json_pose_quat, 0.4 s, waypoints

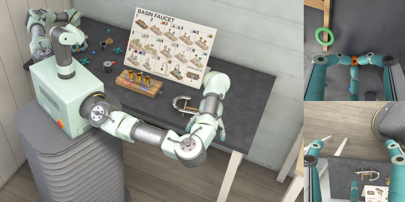R 376 -453 1108, 0 0 -100, 0 100 0, 142, tips 0 -82 147, 71 41 147, -71 41 147. L 432 615 846, 0 0 -100, 38 92 0, 14, tips 0 16 133, 13 -7 132, -13 -7 132. Base. Camera -464 -991 2205, 49 51 -71, 74 -67 3
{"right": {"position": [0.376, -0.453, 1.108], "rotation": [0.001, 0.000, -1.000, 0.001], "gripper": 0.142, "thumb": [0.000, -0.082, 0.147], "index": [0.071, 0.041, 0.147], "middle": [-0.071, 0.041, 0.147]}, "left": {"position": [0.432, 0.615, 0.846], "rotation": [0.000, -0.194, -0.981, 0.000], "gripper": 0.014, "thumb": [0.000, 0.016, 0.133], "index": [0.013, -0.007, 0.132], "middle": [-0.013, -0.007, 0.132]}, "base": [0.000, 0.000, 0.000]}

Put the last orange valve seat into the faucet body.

{"right": {"position": [0.376, -0.454, 1.107], "rotation": [0.000, 0.000, -1.000, 0.000]}, "left": {"position": [0.431, 0.614, 0.860], "rotation": [-0.001, -0.194, -0.981, 0.000], "gripper": 0.000, "thumb": [0.000, 0.013, 0.131], "index": [0.008, -0.004, 0.129], "middle": [-0.008, -0.004, 0.129]}}
